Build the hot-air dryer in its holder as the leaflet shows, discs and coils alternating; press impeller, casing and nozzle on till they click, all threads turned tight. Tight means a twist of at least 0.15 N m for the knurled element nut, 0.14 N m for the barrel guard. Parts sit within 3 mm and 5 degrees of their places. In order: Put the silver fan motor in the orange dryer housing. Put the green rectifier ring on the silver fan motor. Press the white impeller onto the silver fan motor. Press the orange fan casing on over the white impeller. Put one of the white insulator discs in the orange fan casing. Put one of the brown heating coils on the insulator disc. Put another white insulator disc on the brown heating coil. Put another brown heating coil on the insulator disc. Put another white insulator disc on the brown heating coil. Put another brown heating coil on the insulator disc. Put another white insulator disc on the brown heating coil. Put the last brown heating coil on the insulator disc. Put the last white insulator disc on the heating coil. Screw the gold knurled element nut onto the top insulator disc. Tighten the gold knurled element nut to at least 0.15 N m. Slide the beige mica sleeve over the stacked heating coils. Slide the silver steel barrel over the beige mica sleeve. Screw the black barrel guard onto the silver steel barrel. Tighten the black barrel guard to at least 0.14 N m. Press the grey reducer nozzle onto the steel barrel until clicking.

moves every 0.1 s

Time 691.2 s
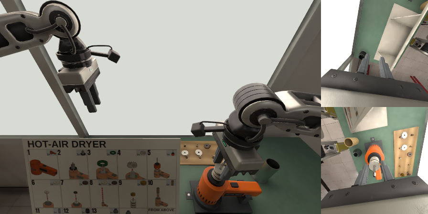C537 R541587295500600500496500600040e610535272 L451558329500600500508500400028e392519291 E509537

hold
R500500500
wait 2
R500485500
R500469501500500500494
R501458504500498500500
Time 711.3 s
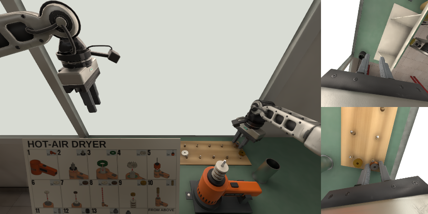C537 R594631347487599495462499592026e595555281 L451559329500600500508500400028e392519291 E509537

hold
R500500500500500500496
hold
hold
R500484500501500498500
R500467499501500495500
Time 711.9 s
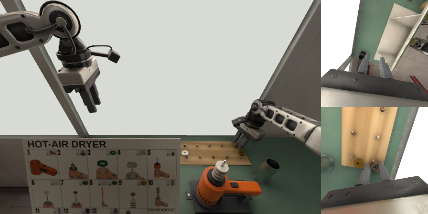C537 R594628347489599496462499592024e597554280 L451559329500600500508500400028e392519291 E509537

R498455495502500494500
R494451492502500494500
R489451488502500495500
R484454483501500495500
R479458478e515478488
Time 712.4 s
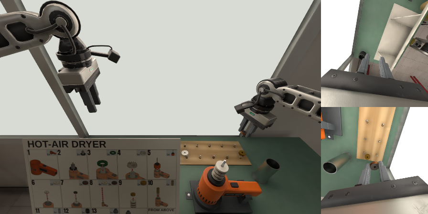C537 R589603342500600500462500592024e609542272 L451559329500600500508500400028e392519291 E509537

R475461475
R471466472
R469469470
R467472468
R466475467
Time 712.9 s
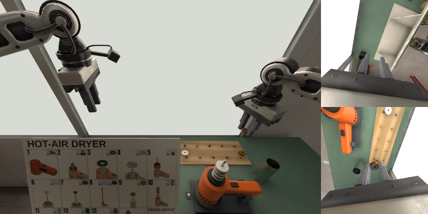C537 R574584326501600500462500592024e614533267 L451558329500600500508500400028e392519291 E509537

R465478466
R465480465
R465480465
R464482465
R463484465
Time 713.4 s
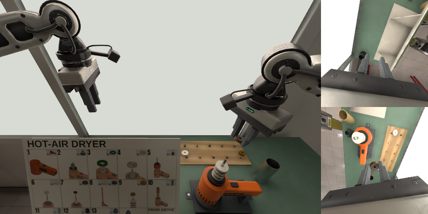C537 R555573308501600501462500592024e614529268 L451558329500600500508500400028e392519291 E509537

R464488466
R471497472e490494511
R479505480e491497509
R489506489
hold
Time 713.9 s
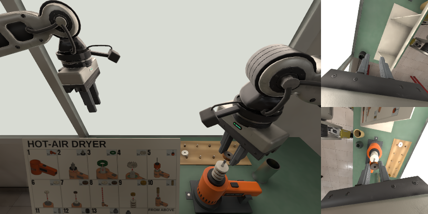C537 R542572295501600500462500592024e609527273 L451558329500600500508500400028e392519291 E509537

hold
hold
R499501501502500495490
R499501501504500491500
R499501500505499489500e487485511
